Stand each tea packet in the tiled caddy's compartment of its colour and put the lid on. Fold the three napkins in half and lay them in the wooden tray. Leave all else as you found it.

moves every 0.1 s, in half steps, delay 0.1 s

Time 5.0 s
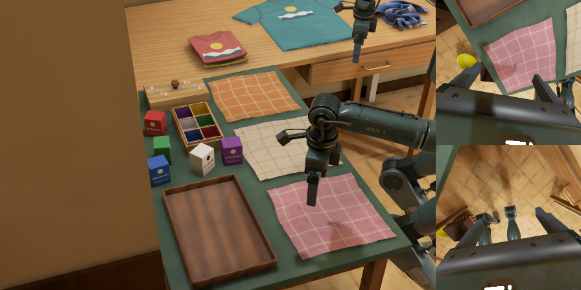C539 R608731655499600500532500595110e656688712 L550722487499600500531500595110e622677468

hold
B503499503
B510496511
B521493523
B532489534
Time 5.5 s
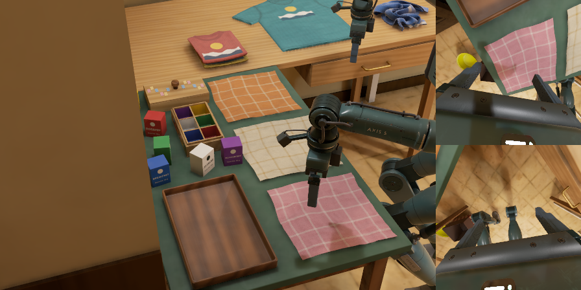C539 R605731656499600500530500596110e653688713 L550722486499600500529500596110e622677469

B541487544
B548485552
B554483559
B559481564
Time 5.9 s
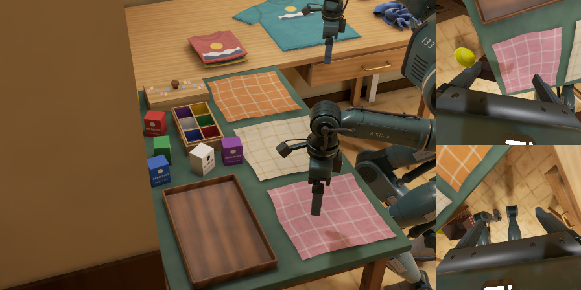C539 R579731655499600500516500599110e622688718 L549722479499600500515500599110e623677472

B562481567
B564481569
B562482568
B559482564
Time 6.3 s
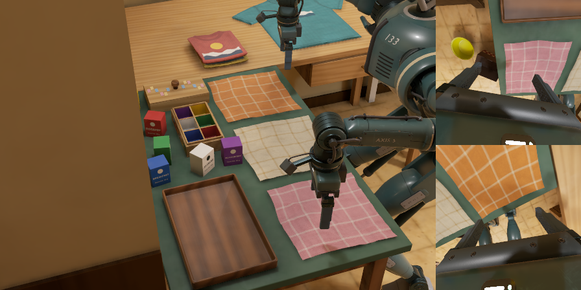C539 R543731647500600500495500600110e573688718 L549722468499600500495500600110e624677477

B555483559
B549485553
B541487546
B532489536
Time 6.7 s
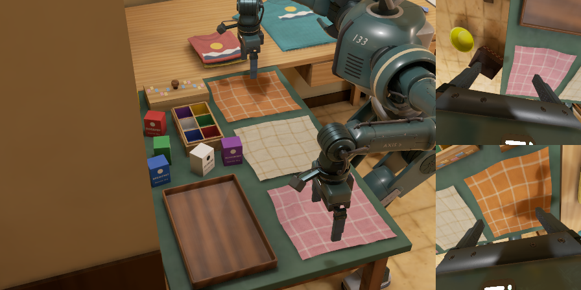C539 R511731633500600500476500597110e522688707 L552722459499600500476500597110e624677482

B522492525
B512496513
hold
hold
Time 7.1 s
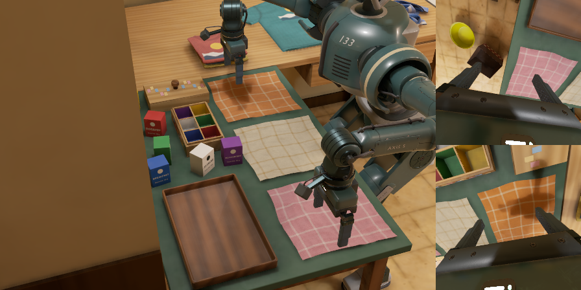C539 R504731628500600500471500596110e510688702 L553722457499600500471500596110e623677483

hold
hold
hold
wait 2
L502502497501498503500
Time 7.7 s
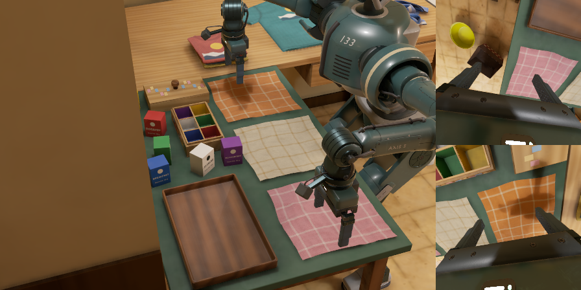C539 R504731629500600499471500596110e511688703 L553722457499600500471500596110e623677483

L503502495501498506500
L504504493503496507500
L504506493505496508500e514514500
L503508492505496510500e514514500
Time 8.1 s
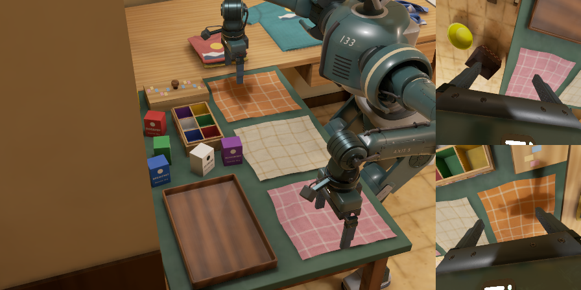C539 R504731629500600499471500596110e511688703 L554723456494600502469497595110e626680483

L501510494504494512500e517522499
L499514494506494513500e520534498
L493514496507496516500e512536496
L488516497508496517500e511540497
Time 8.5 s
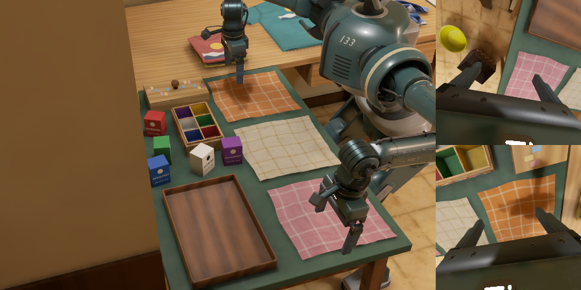C539 R504731629500600499471501596110e511688703 L554726454484598506466489593110e629686482

L482518503510498518500e505548496
L474518508509500520500e501548494
L462518512511500521500e498550496
L451514519511502521500e487548494
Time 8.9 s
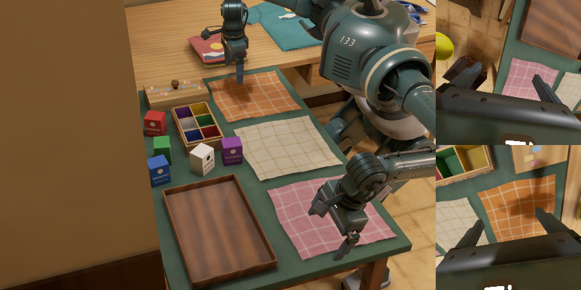C539 R504731629500600499471500596110e511688703 L548729456469594513468476592110e630697482

L443512524510504522500e474552496
L432504533510508522500e471552498
L425502541508510521500e457544497
L415498551508514521500e449542499
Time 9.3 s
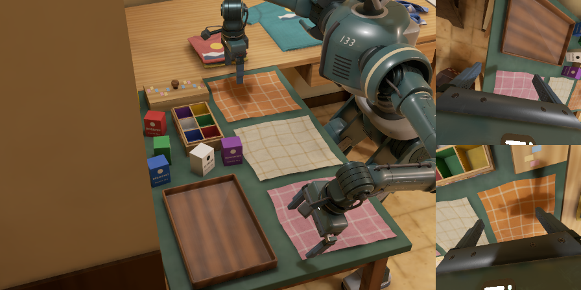C539 R504731629500600499471500596110e511688703 L534731462455587522477465591110e622708481

L409498564510518518500e441534501
L404500579509522512500e430528504
L403502595506526509500e419522506
L404504610504530505500e411516511
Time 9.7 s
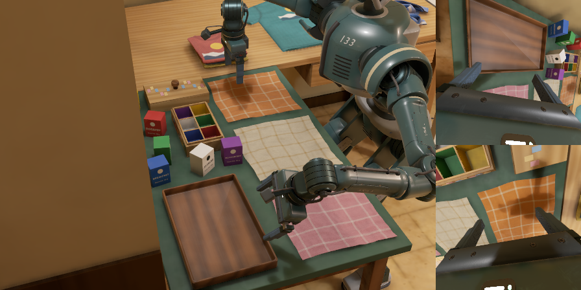C539 R504731629499600499471500596110e511688703 L513732480452580535496458591110e606714482

L408502622501534503500e406504515
L417500627496536500500e405494521
L428496627492536497500e407482525
L440494623488536497500e410468527
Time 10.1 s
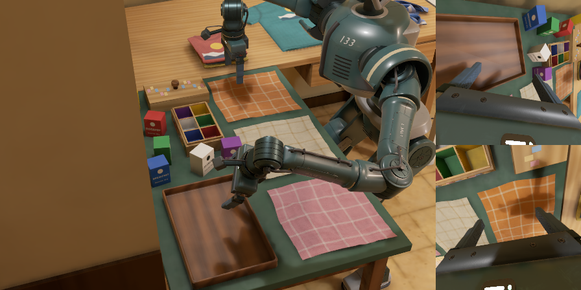C539 R504731629499600499471500596110e511688703 L494732507463582545520460589110e585713486

L451490613483534497500e417462531
L461488605480530497500e422460534
L468486593478528498500e434454534
L476486581475526499500e440450536
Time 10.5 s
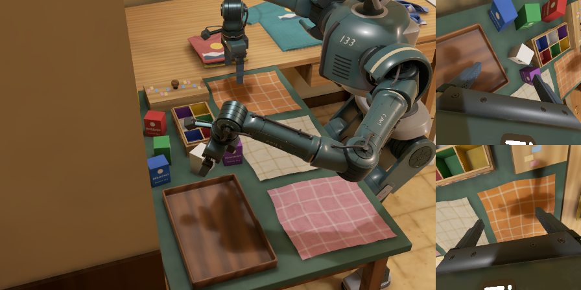C539 R504731629500600500471500596110e511688703 L485729531476589539541473587110e568704494

L481486568475522499500e450450535
Re500498500 L486486557477520500500e457450535
L488488546477516500500e466452533
L490490536478512501500e472458530
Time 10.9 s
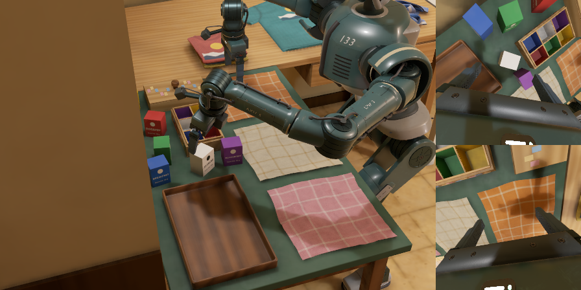C539 R504731629500600499471500596110e511688703 L482726544481595525554489583110e558693501

L492488528481510500500e479464527
L495490520486508500500e485470521
L496494514488506500500e491480515
L496496510491504499500e492484514
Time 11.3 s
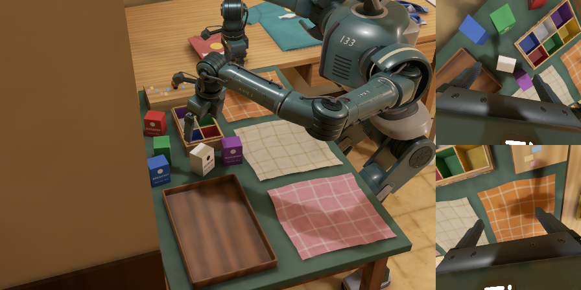C539 R504731629500600499471500596110e511688703 L480725548482597515559498581110e555687506

L498498503494502501500
L499498502
hold
hold
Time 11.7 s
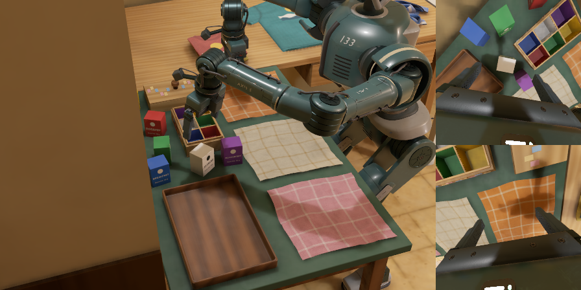C539 R504731629500600499471500596110e511688703 L480724549482598512560501580110e554685507

L500500500500500500497
L500504500
L500510500501500498497
L501518498
L501524498500500500497
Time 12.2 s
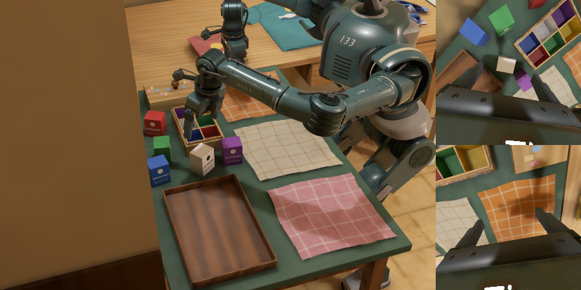C539 R504731629500600499471500596110e511688703 L480725549483598513560500580104e554686507

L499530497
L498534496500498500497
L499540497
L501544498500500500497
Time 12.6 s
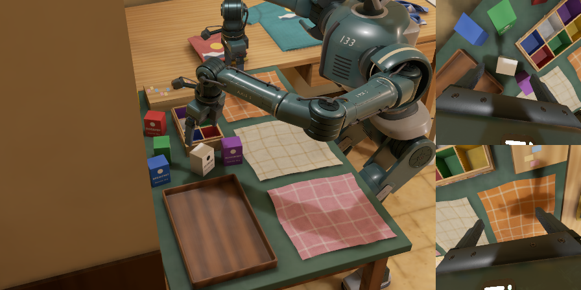C539 R504731629500600499471500596110e511688703 L480732549483598512559500581098e554690506

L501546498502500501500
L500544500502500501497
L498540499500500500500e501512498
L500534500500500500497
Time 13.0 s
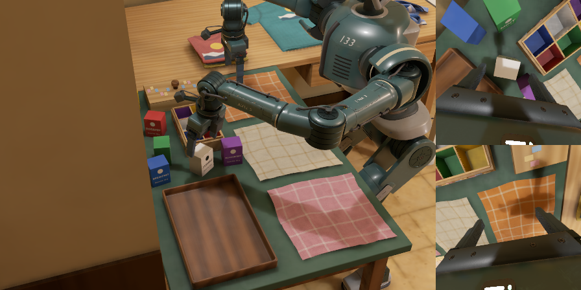C539 R504731629500600499471500596110e511688703 L480741548482598513559500581092e555694505

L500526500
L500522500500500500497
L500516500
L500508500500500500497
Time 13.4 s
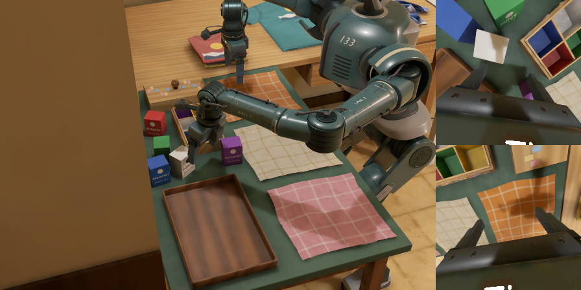C539 R504731629500600499471500596110e511688703 L480748548482598513559500581086e555696505

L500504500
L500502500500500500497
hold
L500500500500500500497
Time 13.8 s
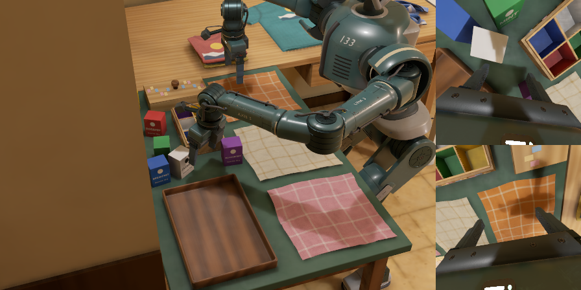C539 R504731629500600499471500596110e511688703 L480749548482598513559500581080e555697505

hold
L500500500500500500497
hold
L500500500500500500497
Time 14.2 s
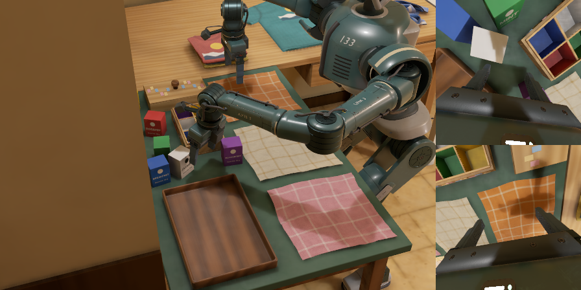C539 R504731629500600499471500596110e511688703 L480749548482598513559500581074e555697505

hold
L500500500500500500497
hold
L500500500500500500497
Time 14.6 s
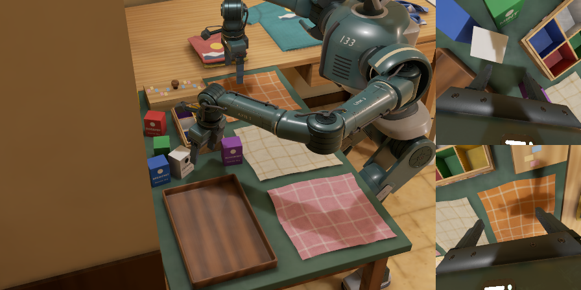C539 R504731629500600499471500596110e511688703 L480749548482598513559500581068e555697505

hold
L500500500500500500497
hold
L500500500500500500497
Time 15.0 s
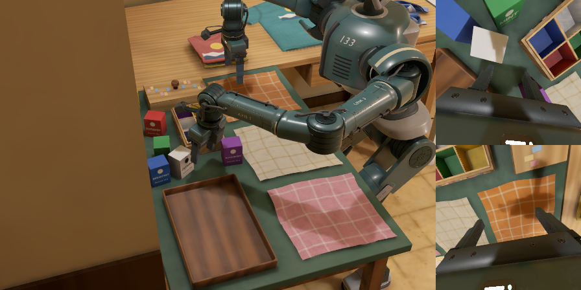C539 R504731629500600499471500596110e511688703 L480749548482598513559500581062e555697505

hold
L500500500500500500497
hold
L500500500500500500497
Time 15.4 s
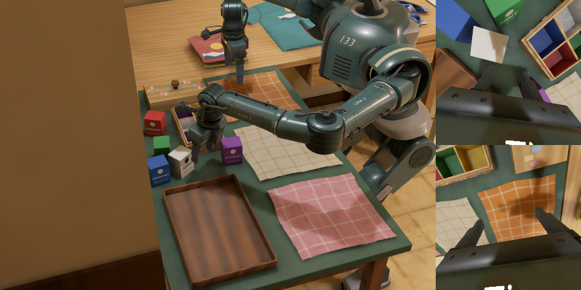C539 R504731629500600499471500596110e511688703 L480749548482598513559500581056e555697505

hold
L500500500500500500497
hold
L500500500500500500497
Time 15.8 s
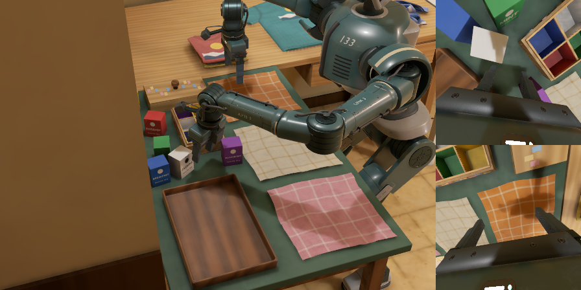C539 R504731629500600499471500596110e511688703 L480749548482598513559500581050e555697505

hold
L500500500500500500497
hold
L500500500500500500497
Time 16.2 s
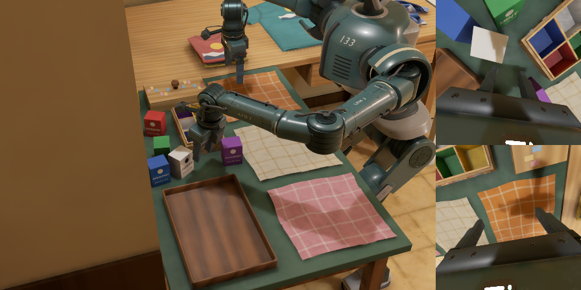C539 R504731629500600499471500596110e511688703 L480749548482598513559500581044e555697505

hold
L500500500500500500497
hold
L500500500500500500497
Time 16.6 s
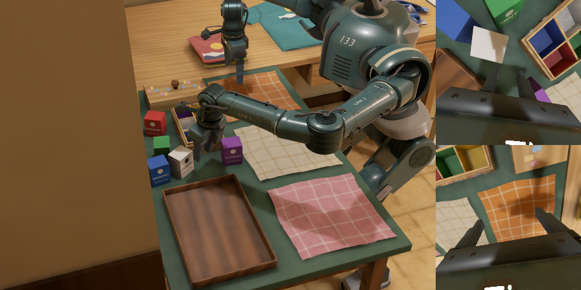C539 R504731629500600499471500596110e511688703 L480749548482598513559500581038e555697505

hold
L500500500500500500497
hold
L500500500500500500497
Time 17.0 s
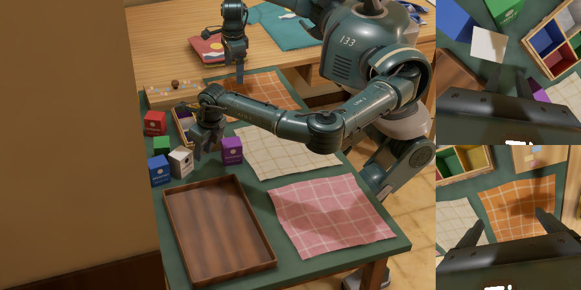C539 R504731629500600499471500596110e511688703 L480749548482598513559500581032e555697505

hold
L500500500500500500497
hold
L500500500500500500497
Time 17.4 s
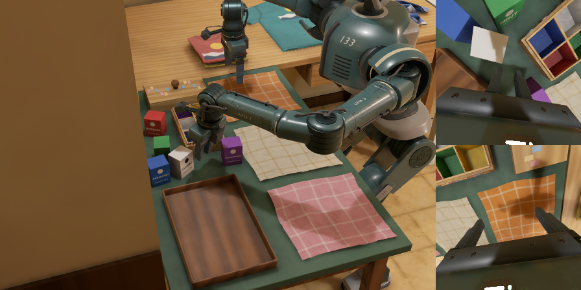C539 R504731629500600499471500596110e511688703 L480749548482598513559500581026e555697505

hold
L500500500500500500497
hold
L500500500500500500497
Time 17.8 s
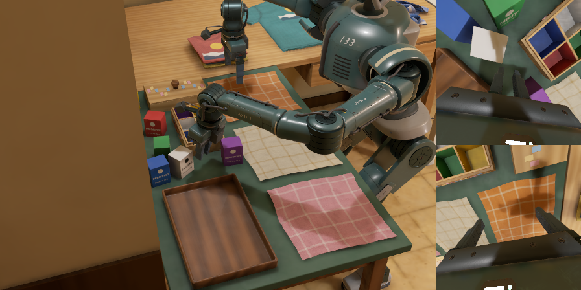C539 R504731629500600499471500596110e511688703 L480749548482598513559500581020e555697505

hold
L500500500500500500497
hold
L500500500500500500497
